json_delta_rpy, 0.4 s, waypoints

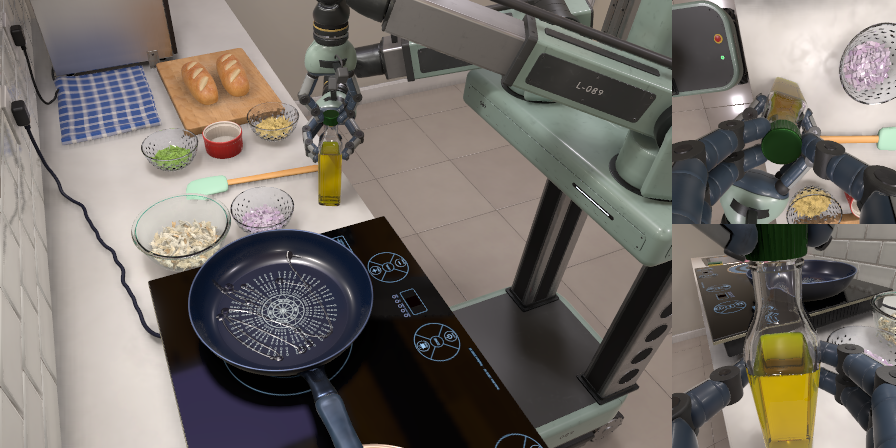R 538 -160 116, 43 86 -26, 89 -45 0, 40, tips 0 -29 144, 12 28 146, -12 28 146. L 541 -154 208, 0 0 -100, 98 -17 0, 21, tips 0 20 145, 12 -18 146, -12 -19 146. Camera 896 707 791, -29 -67 -68, -92 38 1

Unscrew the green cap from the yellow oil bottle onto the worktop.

{"right": {"position": {"x": 1.1, "y": -0.4, "z": -2.4}, "rotation": {"roll": -0.1, "pitch": 0.2, "yaw": -0.1}, "grip": 0.21, "thumb": {"thumb_x": 0.0, "thumb_y": 34.1, "thumb_z": -15.0}, "index": {"index_x": 0.0, "index_y": -28.9, "index_z": -10.4}, "middle": {"middle_x": 0.0, "middle_y": -29.0, "middle_z": -10.4}}, "left": {"position": {"x": -4.5, "y": -1.6, "z": 0.4}, "rotation": {"roll": 0.3, "pitch": 0.2, "yaw": 8.8}, "grip": 0.05, "thumb": {"thumb_x": 0.0, "thumb_y": -34.1, "thumb_z": -19.5}, "index": {"index_x": 0.0, "index_y": 24.4, "index_z": -11.1}, "middle": {"middle_x": 0.0, "middle_y": 25.1, "middle_z": -11.9}}}
